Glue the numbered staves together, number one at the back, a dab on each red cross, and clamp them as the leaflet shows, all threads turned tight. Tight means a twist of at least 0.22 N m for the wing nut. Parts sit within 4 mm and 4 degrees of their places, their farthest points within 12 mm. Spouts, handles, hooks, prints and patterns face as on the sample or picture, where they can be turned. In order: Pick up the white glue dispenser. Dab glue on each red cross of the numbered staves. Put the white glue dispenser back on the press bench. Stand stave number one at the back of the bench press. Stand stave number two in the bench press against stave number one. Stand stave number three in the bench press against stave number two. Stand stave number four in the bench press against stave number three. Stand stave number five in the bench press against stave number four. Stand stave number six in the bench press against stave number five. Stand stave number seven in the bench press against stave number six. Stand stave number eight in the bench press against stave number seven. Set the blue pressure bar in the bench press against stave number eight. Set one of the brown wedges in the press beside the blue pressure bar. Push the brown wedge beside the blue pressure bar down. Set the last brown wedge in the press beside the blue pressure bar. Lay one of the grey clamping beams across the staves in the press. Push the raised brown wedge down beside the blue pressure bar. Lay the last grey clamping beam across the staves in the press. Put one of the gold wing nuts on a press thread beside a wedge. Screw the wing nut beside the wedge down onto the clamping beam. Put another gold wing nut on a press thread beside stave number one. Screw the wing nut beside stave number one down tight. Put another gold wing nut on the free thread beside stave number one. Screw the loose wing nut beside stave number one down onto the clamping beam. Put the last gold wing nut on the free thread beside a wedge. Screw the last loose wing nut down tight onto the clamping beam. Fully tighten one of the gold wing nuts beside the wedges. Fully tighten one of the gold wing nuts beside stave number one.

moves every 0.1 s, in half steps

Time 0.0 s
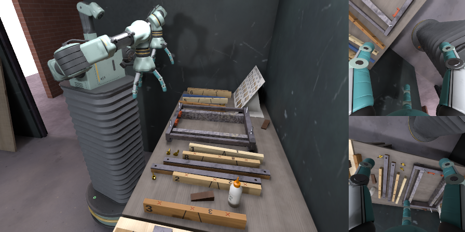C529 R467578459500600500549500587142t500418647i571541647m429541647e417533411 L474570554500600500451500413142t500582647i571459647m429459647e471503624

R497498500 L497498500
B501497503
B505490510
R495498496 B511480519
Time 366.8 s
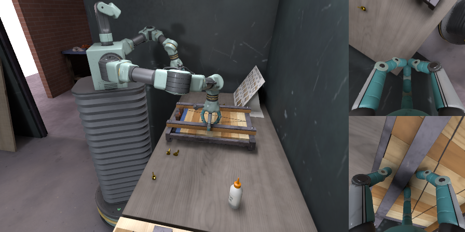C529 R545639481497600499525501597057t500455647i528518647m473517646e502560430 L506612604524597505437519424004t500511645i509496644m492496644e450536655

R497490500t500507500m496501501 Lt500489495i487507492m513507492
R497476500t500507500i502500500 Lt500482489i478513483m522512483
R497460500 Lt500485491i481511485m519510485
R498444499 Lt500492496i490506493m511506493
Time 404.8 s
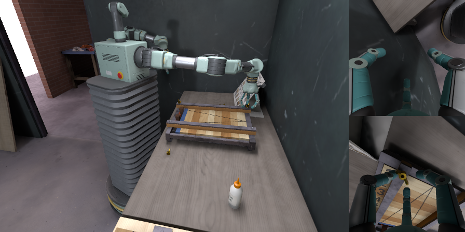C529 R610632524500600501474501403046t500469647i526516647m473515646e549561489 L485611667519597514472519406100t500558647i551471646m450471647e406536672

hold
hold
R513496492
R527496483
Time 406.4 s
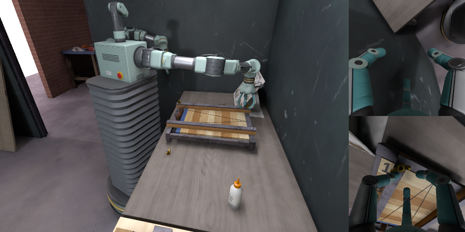C529 R606632523500600501474501403043t500474645i526516647m473515646e546560484 L485611667519597514472519406100t500558647i551471646m450471647e407536672

R542498513t500495501
R544498495t500495502e523504549
R536496474t500495501
R524496460t500497501
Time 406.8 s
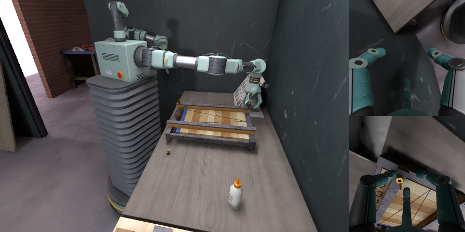C529 R614632522500600501474501403048t500466647i526516647m473515646e550561492 L485611667519597514472519406100t500558647i551471646m450471647e407536672

R503498452
R483498455t500502500
R466496465
R454496479t500504499
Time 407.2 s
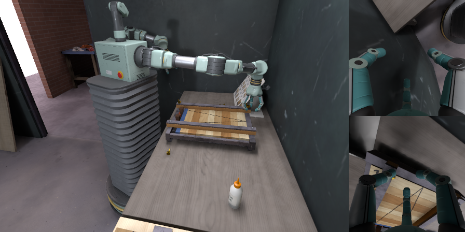C529 R612632514501600501474501403049t500464648i526516647m473515646e548560487 L485611667519597514472519406100t500558647i551471646m450471647e407536672

R451496499t500505499
R453496517t500506499
R466496537t500505499
R481498546
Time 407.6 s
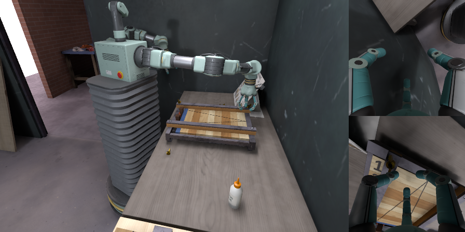C529 R605632517501600501474501404043t500473646i526516647m473515646e544558481 L485611667519597514472519406100t500558647i551471646m450471647e407536672

R503498547
R521498543500500500500t500497500
R537498527t500496501
R543498509t500494501
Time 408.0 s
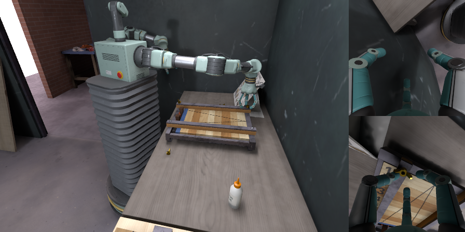C529 R609632524500600500474501404043t500473645i526516647m473515646e548560487 L485611667519597514472519406100t500558647i551471646m450471647e407536672

R541498488t500494502
R532496469t500495501
R515496456
R495496452
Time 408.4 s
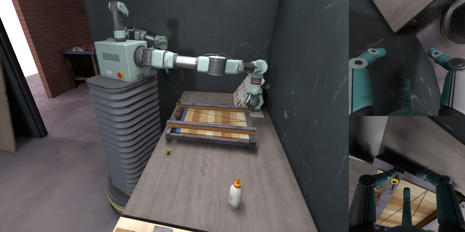C529 R615632519500600501474501403049t500465647i526516647m473515646e550561492 L485611667519597514472519406100t500558647i551471646m450471647e407536672

R476496458t500502500
R461496469t500504500
R454496489t500505499
R451498506t500506499
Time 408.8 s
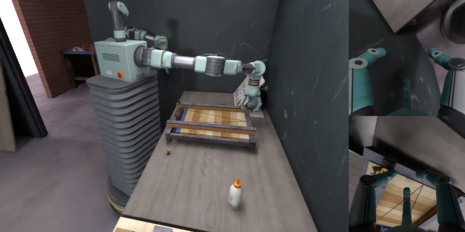C529 R609632514501600501474501404047t500467647i526516647m473515646e546559483 L485611667519597514472519406100t500558647i551471646m450471647e407536672

R458498527t500505499
R471498540t500504499
R490496547
R507498548499500502500t500499500
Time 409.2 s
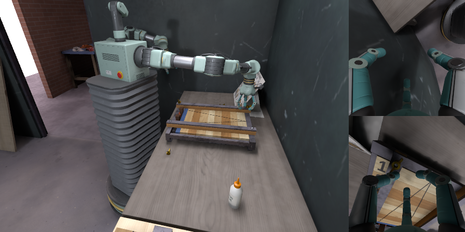C529 R605632520501600500473501404042t500474645i526516647m473515646e545559482 L485611667519597514472519406100t500558647i551471646m450471647e407536672

R527498537t500497501
R538498523t500495502
R543498502t500494502
R540498479t500494501
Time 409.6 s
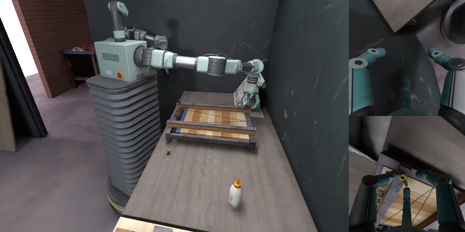C529 R612633523500600500473500404046t500469647i526516647m473515646e549561491 L485612667519597514473519406100t500558647i551471646m450471647e407536672

R527496463
R509496454t500498500
R487496456t500501500
R469496460
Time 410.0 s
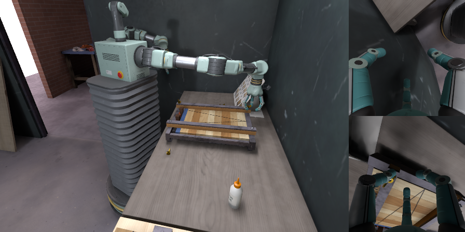C529 R614633516500600500473500404049t500464648i526516647m473515646e549561490 L485611667519597514472519406100t500558647i551471646m450471647e407536672

R456496475t500504499
R450496493t500505499
R454498516t500506499
R462498532t500505499
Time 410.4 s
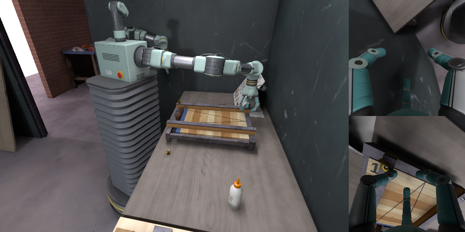C529 R606633515501600500473500404045t500470647i526516647m473515646e545559482 L485611667519597514472519406100t500558647i551471646m450471647e407536672

R480498545502500501500t500503499
R496496549
R517498542t500498501
R530498530t500496501
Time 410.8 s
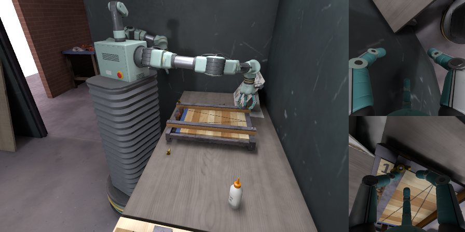C529 R606633522500600500473500404042t500474645i526516647m473515646e547560485 L485611667519597514472519406100t500558647i551471646m450471647e407536672

R526500522t500495502
R513500519t500494502
R502500511t500495501
Rt500496501
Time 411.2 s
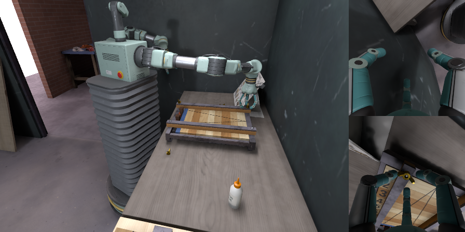C529 R609634526500600500473500404047t500468647i526516647m473515646e549561490 L485612667519597514472519406100t500558647i551471646m450471647e407536672

R496496499t500499500
Rt500501500
hold
hold
R496496499498476499500
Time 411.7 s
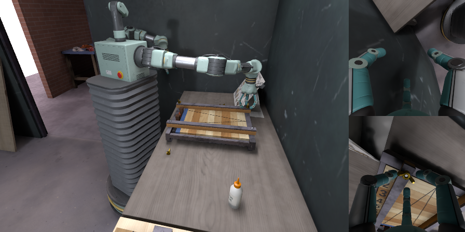C529 R609633526500600500473500404046t500468647i526516647m473515646e549561490 L485611667519597514472519406100t500558647i551471646m450471647e407536672

R496494499498458499500
R495494496500462500500
hold
hold
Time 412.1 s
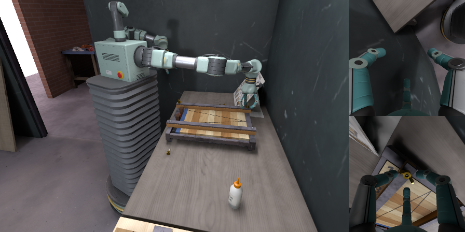C529 R609633525500600500493500400046t500468647i526516647m473515646e549561489 L485611667519597514472519406100t500558647i551471646m450471647e407536672

hold
Rt500505500i496497500m503498501
Rt500512500i491494500m509495501
Rt500512496i487492495m513493495
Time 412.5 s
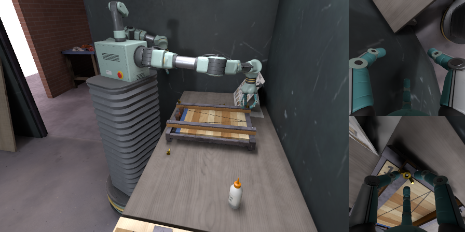C529 R609633525500600500493500400033t500476647i521512647m478513647e549561489 L485611667519597514472519406100t500558647i551471646m450471647e407536672

Rt500503500i498499500m503499500
Rt500504498i495497498m506497498
Rt500518492i480488488m521488488
Rt500501501i500500501m500499501
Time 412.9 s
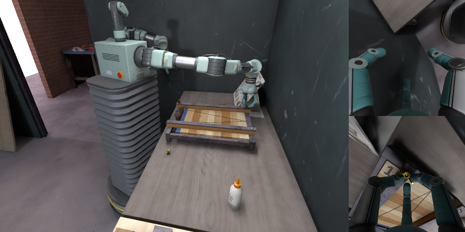C529 R609633525500600500493500400008t500487643i512508643m493504640e549561489 L485611667519597514472519406100t500558647i551471646m450471647e407536672

Rt500506498i490495495m508495496
Rt500505498i490493495m503498499
Rt500505498i491494496m506497498
R496498502500504500500t500501500i495496498m499501501
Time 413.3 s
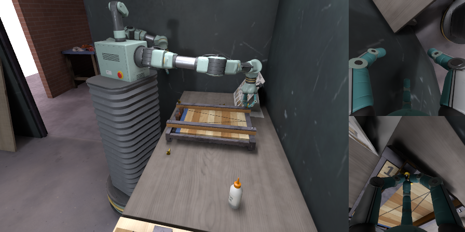C529 R609633525500600500493500400006t500487643i512508644m495503640e549561489 L485611667519597514472519406100t500558647i551471646m450471647e407536672

R495498504500528500500t500499501i498498499m495503503
R494498505500556500500t500498502i499499500m494504504
R495498506500574500500t500497501i500499500m494503503
R495498506500580500500t500497501i500500501m495503502
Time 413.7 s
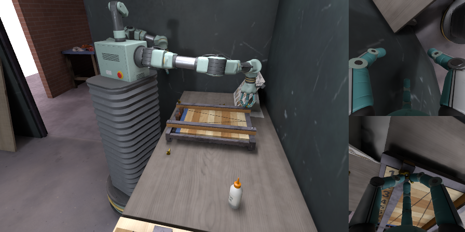C529 R609633526500600500459500409013t500486644i514508645m489506644e549561489 L485611667519597514472519406100t500558647i551471646m450471647e407536672

R497500508500580500500t500497501i500500501
R497500508500580500500m497502501
R498498506500580500500t500497502i499500500
R498498506500582500500
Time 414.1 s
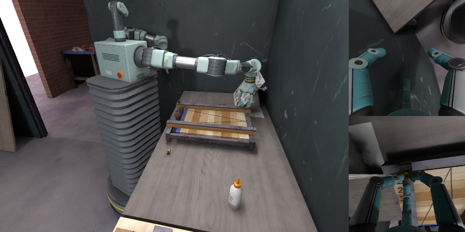C529 R609633527500600500419500441019t500484645i518508647m485508645e549562490 L485611667519597514472519406100t500558647i551471646m450471647e407536672

R501498506500582500500i498501499
R502500504500582500500
R502500504500580500500
R503498502500580500500
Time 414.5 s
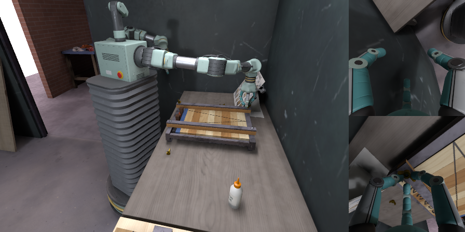C529 R610633529500600500401500490020t500484646i519508647m485509645e550562492 L485611667519597514472519406100t500558647i551471646m450471647e407536672

R503498502500580500500t500498501
R503498500500576500500m499501501
R501498498500552500500
R500498497500526500500
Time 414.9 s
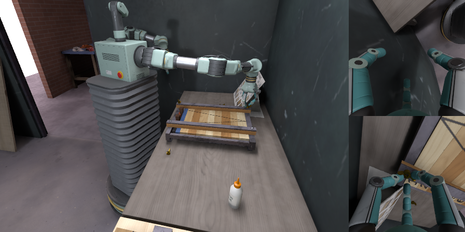C529 R611633529500600500405500531021t500484646i520508647m484509646e550563493 L485611667519597514472519406100t500558647i551471646m450471647e407536672

Ri496502499
hold
hold
R498498496500528500500
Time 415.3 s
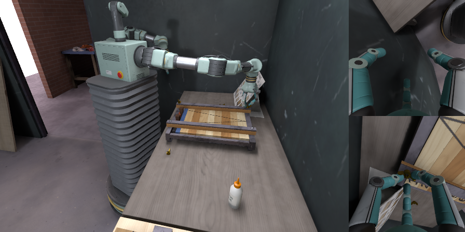C529 R611633529500600500406500533021t500484646i520508647m484509646e550563493 L485611667519597514472519406100t500558647i551471646m450471647e407536672

R500498497500554500500
R502498497500572500500
R504498495500576500500
R502498494500578500500
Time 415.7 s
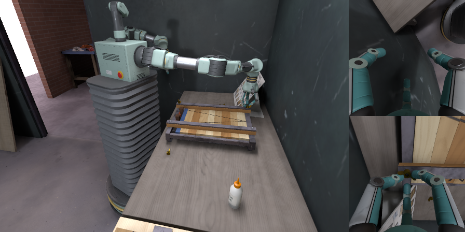C529 R612633529500600500429500570022t500484646i522508647m484509646e551564494 L485611667519597514472519406100t500558647i551471646m450471647e407536672

R500498493500572500500
R498498493500550500500
hold
hold
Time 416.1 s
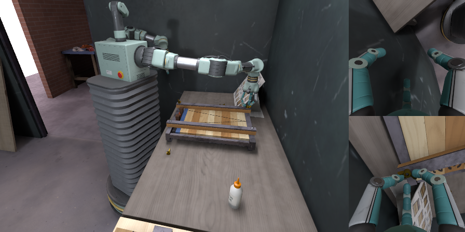C529 R613633529500600500450500587023t500484646i524507647m484509646e551564495 L485611667519597514472519406100t500558647i551471646m450471647e407536672

hold
R493498492500532500500
R494498491500556500500
R494498491500552500500
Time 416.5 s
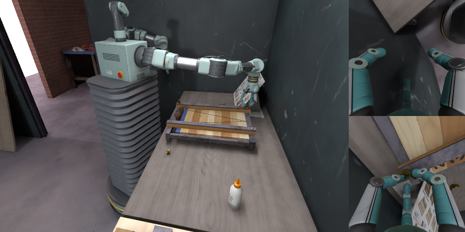C529 R614633529500600500468500595023t500485645i524507647m484509646e551564495 L486611667519597514472519406100t500558647i551471646m450471647e406536672

R492498494500524500500
R488498496500484500500
R485498497500452500500
R484496498500438500500
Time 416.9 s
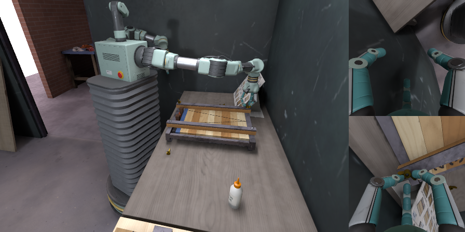C529 R613633529500600500455500589022t500484646i521508647m484509646e551564495 L485611667519597514472519406100t500558647i551471646m450471647e406536672

R487490498500440500500
R491468499500460500500i497500500
R494446498t500499500i498499500m500499500
R497452498t500498500i499500500m499500500
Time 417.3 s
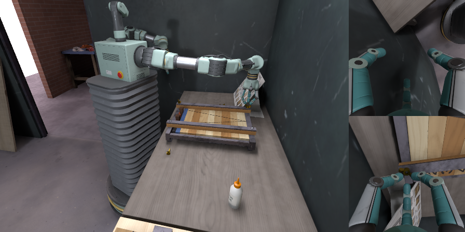C529 R612627529500600500436500577021t500482646i517509647m484509646e550562493 L485611667519597514472519406100t500558647i551471646m450471647e407536672

R496474499t500498500i501501500m498501500
Ri501501500
hold
hold
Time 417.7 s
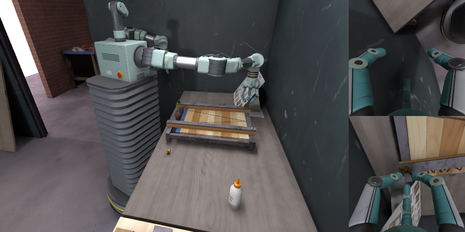C529 R612626529500600500436500577024t500480646i517510647m483510646e550562493 L485611667519597514472519406100t500558647i551471646m450471647e407536672

R477498548498468499500t500497500i503502500m497502500e509498519
R458500595498438499500
R443504629500420500500
R442510631500418500500
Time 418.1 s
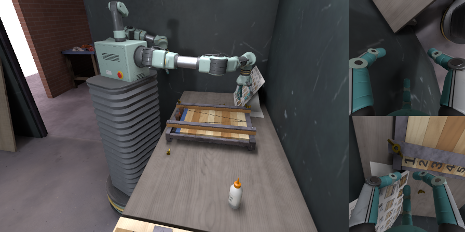C529 R605627546500600500412500548030t500477646i520512647m480512646e552562497 L485611667519597514472519406100t500558647i551471646m450471647e407536672

R443520629500418500500
R445530626500418500500
R446542622500418500500
R448554618500418500500
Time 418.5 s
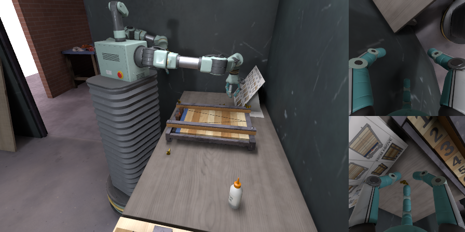C529 R595634570501600499400501495031t500477646i520512647m480512646e555565510 L485611667519597514472519406100t500558647i551471646m450471647e407536672

R450570609500418500500
R455582599502420501500
R465580578502430501500
R473568557500446500500
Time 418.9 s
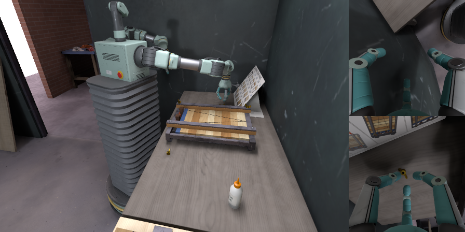C529 R587649588500600499415499448031t500477646i520512647m480512646e556573525 L485611667519597514472519406100t500558647i551471646m450471647e407536672

R483540530501468498500
R492514511501486498500
hold
R497496498
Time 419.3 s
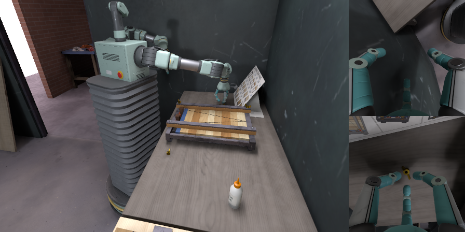C529 R586653590500600500420500440031t500477646i520512647m480512646e555576529 L485611667519597514472519406100t500558647i551471646m450471647e407536672

hold
hold
R500518500500502500500
R502538501
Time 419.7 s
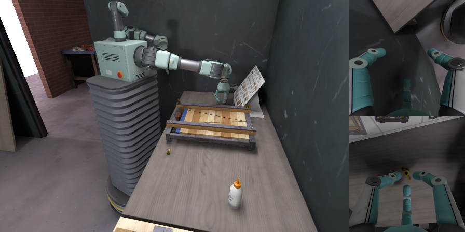C529 R587655590500600500420500440031t500477646i520512647m480512646e555576529 L485611667519597514472519406100t500558647i551471646m450471647e407536672

R500550500
R500542500
R496526499
hold
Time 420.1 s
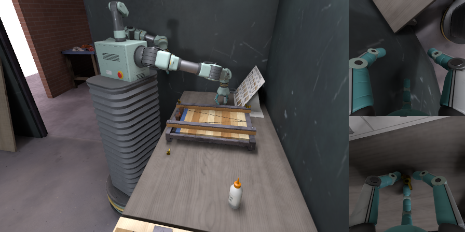C529 R587662590500600500420500440031t500477646i520512646m480512646e554581532 L485611667519597514472519406100t500558647i551471646m450471647e407536672

R496498499
hold
Ri499500500
Rt500505500i496498500m504498500
hold
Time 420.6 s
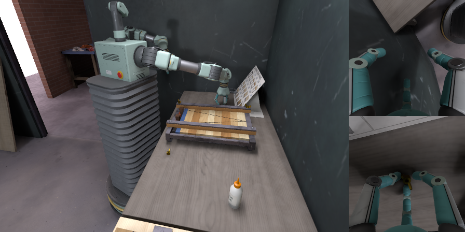C529 R587662590500600500420500440027t500480646i519511646m481511646e554581532 L485611667519597514472519406100t500558647i551471646m450471647e407536672

Ri496498500
Rt500505500i496498500m504498500
Ri496498500m504498500
R497498498t500505500i496498500m504498500
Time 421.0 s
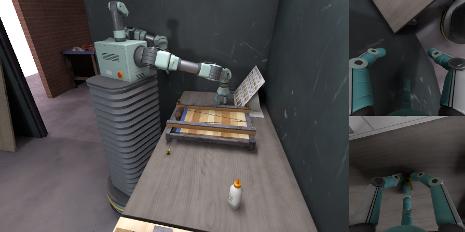C529 R587662590500600500420500440018t500485647i515509647m485509646e554581532 L485611667519597514472519406100t500558647i551471646m450471647e407536672

Rt500503500i500499500m504498500
Rt500499500m504497500
Rm504497500
Rt500502499i498499499m501499499
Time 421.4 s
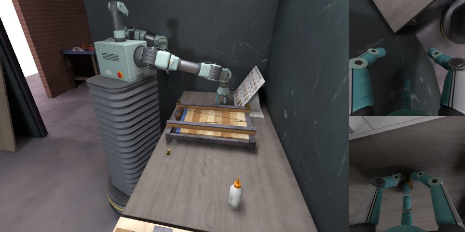C529 R587662590500600500420500440016t500484647i516508647m488507647e554581531 L485611667519597514472519406100t500558647i551471646m450471647e407536672

Rt500508497i491496496m507496496
Rt500513494i485492492m513493492
Rt500514493i482490490m516491490
Rm516491490
R497490500t500512494i484490491
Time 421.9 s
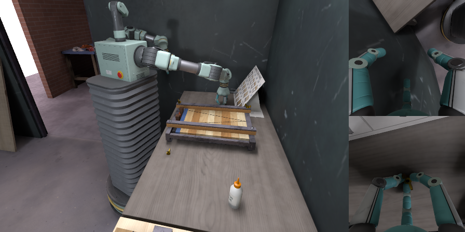C529 R587663590500600500420500440012t500487646i514508646m488507646e554581531 L485611667519597514472519406100t500558647i551471646m450471647e407536672

R497480500i484491491
R497460500
R497442498
R497420483502494501500
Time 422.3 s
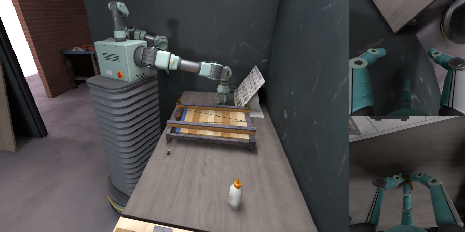C529 R587657590500600500420500440012t500487646i514508646m488507646e555578530 L485611667519597514472519406100t500558647i551471646m450471647e407536672

R500404456502482501500
R504400426500470500500
R505408402500466500500
R505424388499464502500
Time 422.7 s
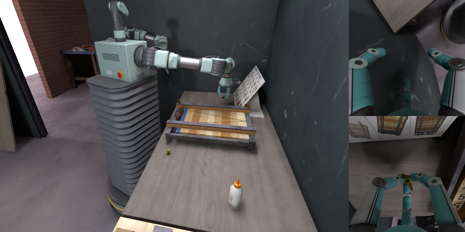C529 R588640579500600500430500428012t500487646i514508646m488507646e556568516 L485611667519597514472519406100t500558647i551471646m450471647e407536672

R507436379499464502500
R508448377500464500500
R508456374500464500500
R507464371500464500500
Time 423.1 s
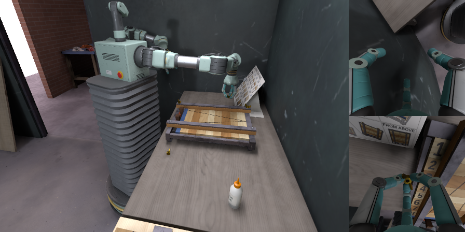C529 R590630555500600501449501414012t500487646i514508646m488507646e551561496 L485611667519597514472519406100t500558647i551471646m450471647e407536672

R507470369499464502500
R508474367500466500500
R508478367500466500500
R508482367500464500500
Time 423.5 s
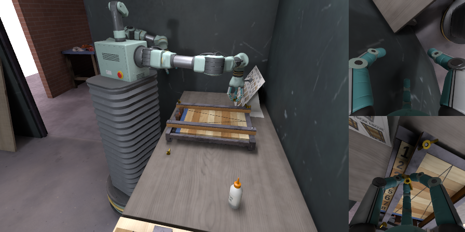C529 R592625531500600501470501405012t500487646i514508646m488507646e543557479 L485611667519597514472519406100t500558647i551471646m450471647e407536672

R508486367498464499500
R508488367498464499500e462492447
R509492365498464499500e463496453
R508498367500464500500
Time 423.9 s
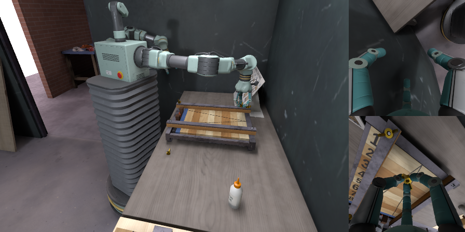C529 R595624505500600500493500400012t500487646i514508646m488507646e535555468 L485612667519597514472519406100t500558647i551471646m450471647e407536672

R508502367500464500500
R506508366500464500500
R508512367498464499500
R507516379498466499500m516492491
